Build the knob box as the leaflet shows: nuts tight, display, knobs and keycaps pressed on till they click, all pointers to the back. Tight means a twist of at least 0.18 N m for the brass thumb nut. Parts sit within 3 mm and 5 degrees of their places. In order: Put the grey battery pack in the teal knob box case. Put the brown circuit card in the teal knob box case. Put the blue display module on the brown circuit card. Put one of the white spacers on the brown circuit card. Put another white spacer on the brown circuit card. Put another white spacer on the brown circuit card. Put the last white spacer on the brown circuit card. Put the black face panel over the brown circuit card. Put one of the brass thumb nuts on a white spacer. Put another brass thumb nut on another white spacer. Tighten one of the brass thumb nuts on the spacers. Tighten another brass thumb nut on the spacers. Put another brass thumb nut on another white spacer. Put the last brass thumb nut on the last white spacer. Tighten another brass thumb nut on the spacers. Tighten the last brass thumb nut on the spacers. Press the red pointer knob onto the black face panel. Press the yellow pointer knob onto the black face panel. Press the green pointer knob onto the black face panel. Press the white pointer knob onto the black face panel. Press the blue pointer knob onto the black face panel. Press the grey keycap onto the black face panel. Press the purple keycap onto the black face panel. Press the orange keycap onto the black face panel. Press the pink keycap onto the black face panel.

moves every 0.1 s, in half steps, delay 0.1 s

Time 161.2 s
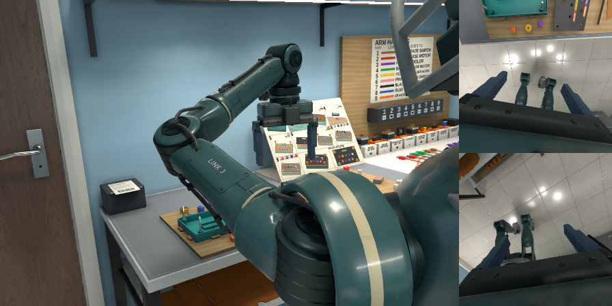C513 R629546436500600500597500522110e689504392 L525554452499600500597501523110e477531406

hold
R500496500 L500496500
R500486500e500486500 L500486500e500486500
R500474500e500472500 L500472500e500472500
R500460500e500460500 L500460500e500460500
R500452500e499456499 L500452500e501454501
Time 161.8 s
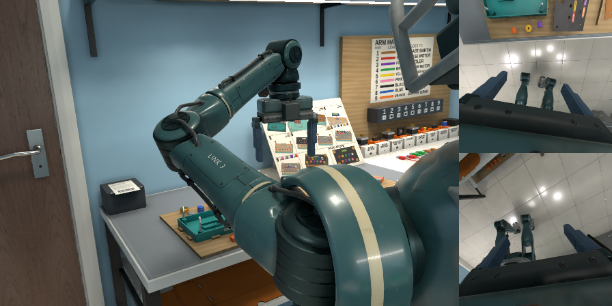C513 R629542436500600500597500522110e688501392 L525551452499600500597501523110e477528406

R500448500e499454499 L500448500e503452500
R500452500e499456499 L500452500e501454501
R500456500e500458500 L500458500e500458500
R500460500e500458500 L500460500e500460500
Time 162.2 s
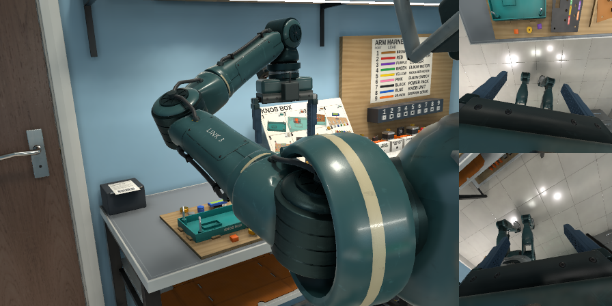C513 R629532436500600500597500522110e688492392 L525540452499600500597501523110e477518406

R500458500e500458500 L500458500e500458500
R500458500e500458500 L500458500e500458500
R500458500e500458500 L500458500e500458500
R500460500e500458500 L500460500e500460500
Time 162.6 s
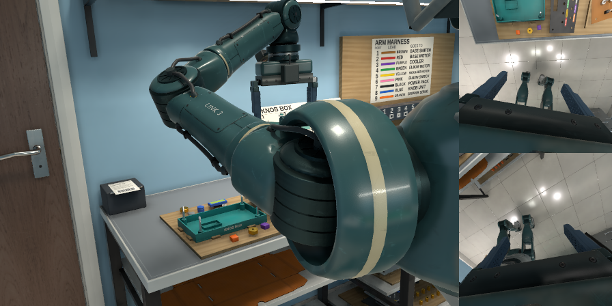C513 R629523436500600500597500522110e688483392 L525532452499600500597501523110e477509406

R500460500e500458500 L500460500e500460500
R500460500e500458500 L500460500e500458500
R500458500e500458500 L500458500e500458500
R500460500e501458501 L500458500e500458500
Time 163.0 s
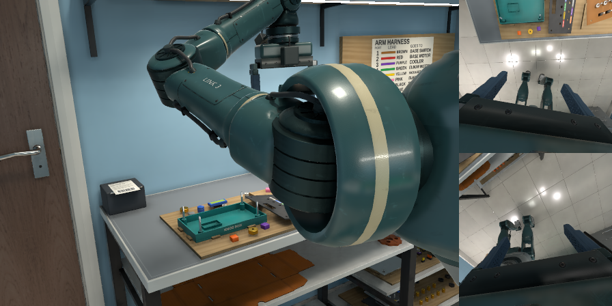C513 R629515436500600500597500522110e688474392 L525523452499600500597501523110e477501406

R500466500e503460503 L500466500e497462500
R500478500e503470503 L500478500e496472499
hold
hold
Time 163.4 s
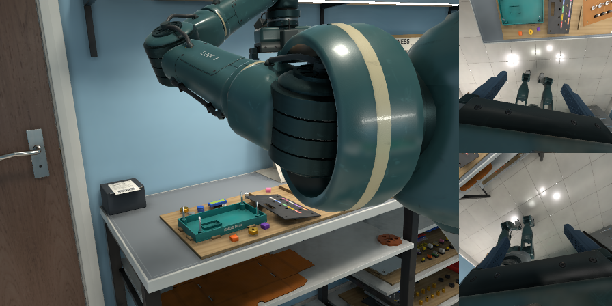C513 R629508436500600500597500522110e689466392 L525516452499600500597501523110e477493406

hold
hold
hold
B501500500
B507499503
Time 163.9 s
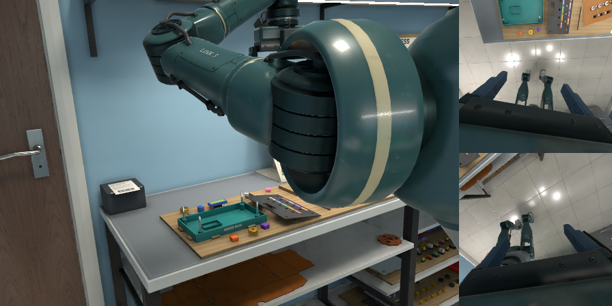C513 R629507436500600500597500522110e689466393 L525516452499600500597501523110e477493406

B517498508
B529497515
B540496520
B549495524
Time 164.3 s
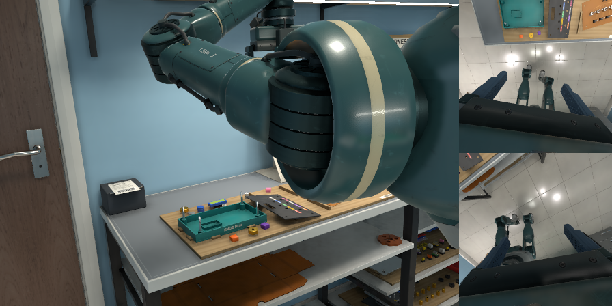C513 R626507443500600501597500524110e687466401 L522515457499600500597501525110e475493410

B557494527
B563494531
B567494533
B568494533
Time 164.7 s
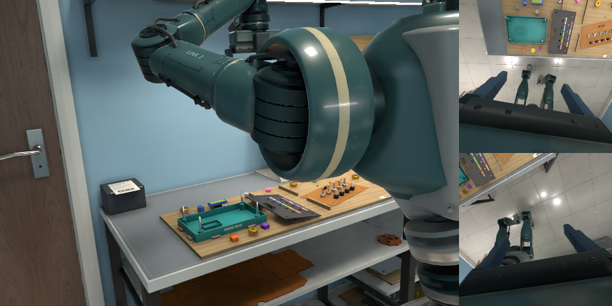C513 R615507469500600500595500532110e679466432 L510515475499600500595501532110e467493425

B568494533
B565494532
B560495530
B554495526
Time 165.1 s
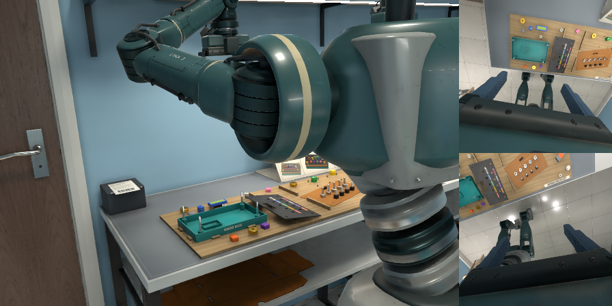C513 R598508501500600500591500541110e665466470 L493516497500600499591501541110e455493442

B545496522
B535496517
B524497512
B512498506
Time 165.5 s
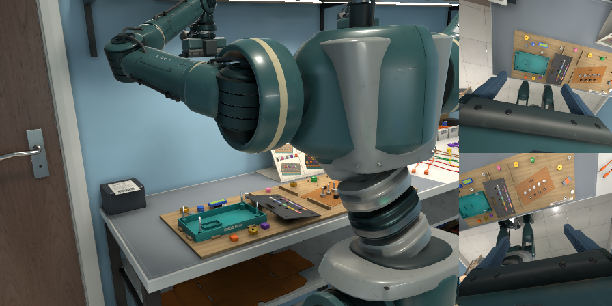C513 R584508522500600500588500547110e653466495 L480516511500600499588501547110e446493453

hold
hold
hold
hold
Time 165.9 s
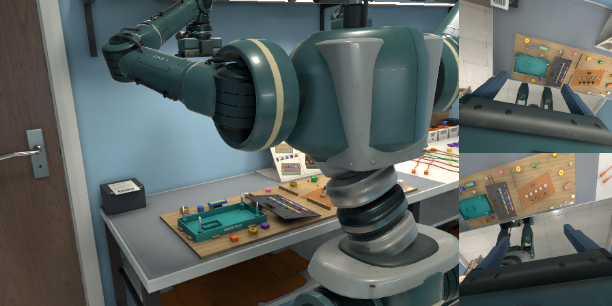C513 R582507524500600500588500548110e652466499 L478516512500600500588501548110e444493455

hold
hold
L497502497
L487516485e482494475
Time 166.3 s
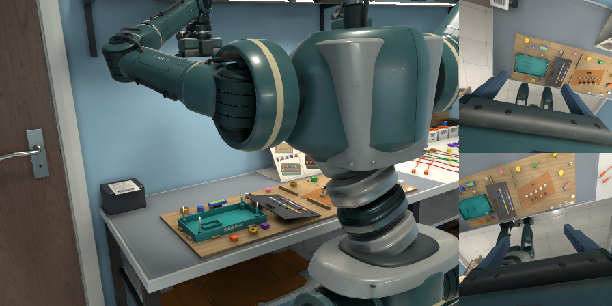C513 R582507524500600500588500548110e652466499 L478516512500600500588501548110e444493455

L473532470e467490453
L454552450e451486423
L440570435e444490404
L436578428e444510398
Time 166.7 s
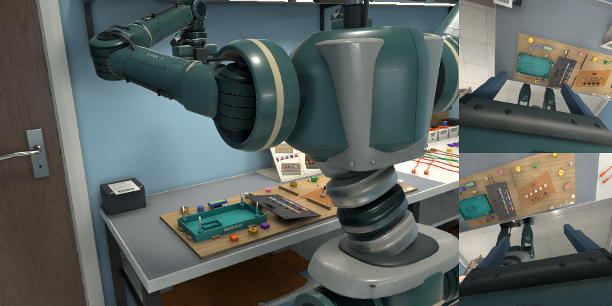C513 R582507525500600500588500548110e652466499 L473522506499600500588501548110e438491445

L436578428
L436578428
L436580428499500499500
L437578429
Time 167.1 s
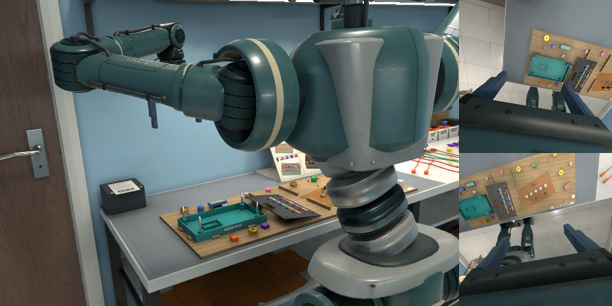C513 R582507525500600500588500548110e652466499 L460539491499600500588501548110e428497425

L436578428
L436578428
L436578428500500500500
L437576429
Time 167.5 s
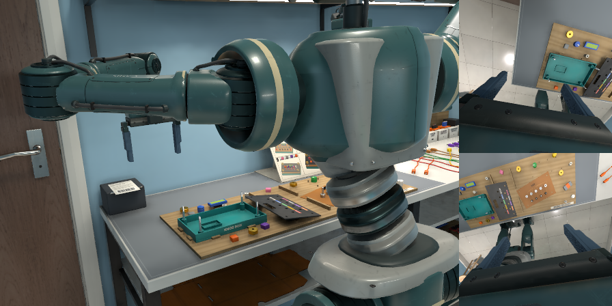C513 R582507525500600500588500548110e652466499 L446555475500600499588500548110e424506405

L434580427
L436578428
L437576429
L449562443
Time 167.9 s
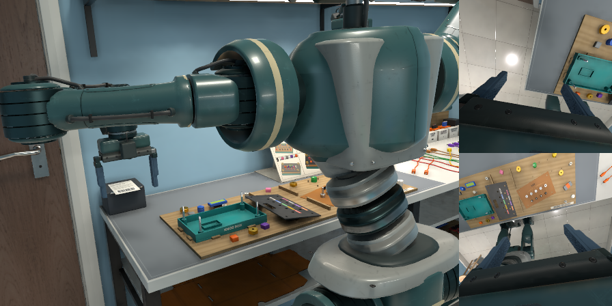C513 R582507525500600500588500548110e652466499 L433571460500600499588500548110e426512387

L464544459
L480524477
hold
hold
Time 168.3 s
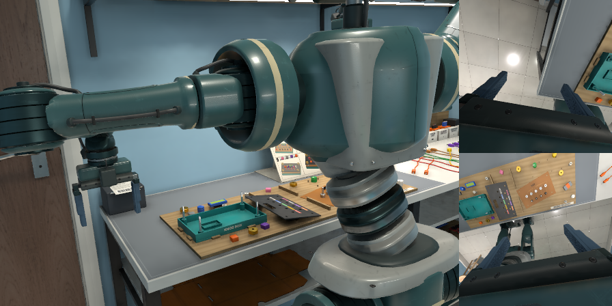C513 R582507525500600500588500548110e652466499 L426581451501600499588500548110e429513378

hold
hold
R503500503500502500500
R509502511501506501500
R515504519502512504500e512508492
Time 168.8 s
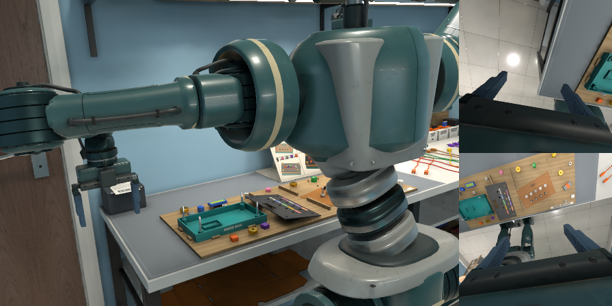C513 R583507525500600500588500547110e652466499 L426581451500600499588500548110e429513378

R521506524502516504500e515510489 L500500500
R528508531503522506500e519514488
R534510537503526506500e525520487
R542514541505528507500e526524486
